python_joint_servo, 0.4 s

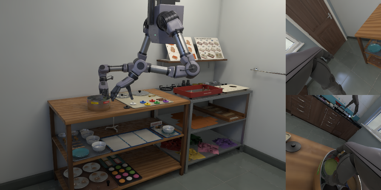R joints 10 6 77 43 -91 -91, 411 -215 91, -5 0 -100, 1 100 0, 34, tips 14 11 124, 23 77 125, 5 45 62, -12 43 55, -28 40 51. L joints -26 25 126 13 -62 16, 353 346 232, 0 0 -100, -100 0 0, 96, tips 15 12 123, 26 -105 124, 5 -106 125, -16 -106 122, -40 -102 103. Torso joints 695. Base. Camera 538 1697 593, -22 -95 -24, -98 22 3
right.servo_j([0.178, 0.108, 1.348, 0.755, -1.582, -1.582])
right.gripper.move(0.034)
right.move_thumb(0.014, 0.011, 0.124)
right.move_index(0.023, 0.077, 0.125)
right.move_middle(0.005, 0.045, 0.062)
right.move_ring(-0.012, 0.043, 0.055)
right.move_little(-0.028, 0.040, 0.051)
left.servo_j([-0.447, 0.429, 2.201, 0.218, -1.081, 0.282])
left.gripper.move(0.096)
left.move_thumb(0.015, 0.012, 0.123)
left.move_index(0.026, -0.105, 0.124)
left.move_middle(0.005, -0.106, 0.125)
left.move_ring(-0.016, -0.106, 0.122)
left.move_little(-0.040, -0.102, 0.103)
torso.move(0.695)
base.move(0.000, 0.000, 0.000)

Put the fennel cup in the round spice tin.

right.servo_j([0.221, 0.098, 1.170, 0.746, -1.482, -1.676])
right.gripper.move(0.020)
right.move_thumb(0.016, 0.019, 0.124)
right.move_index(0.023, 0.069, 0.124)
right.move_ring(-0.012, 0.042, 0.056)
right.move_little(-0.027, 0.040, 0.051)
left.servo_j([-0.446, 0.428, 2.201, 0.218, -1.081, 0.281])
